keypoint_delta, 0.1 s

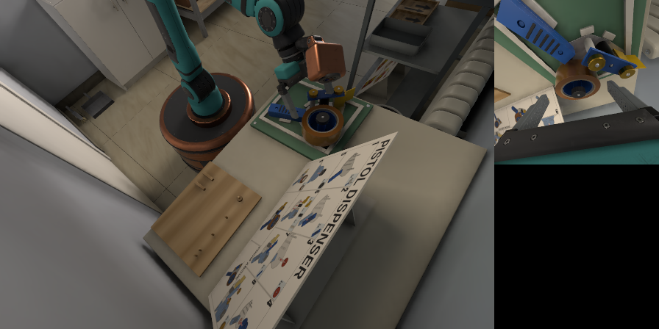R 79 497 437, 29 85 -43, 82 1 57, 110. Camera 605, -17 87 47, 98 19 0

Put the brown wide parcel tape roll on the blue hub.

R487442512507507508496504522
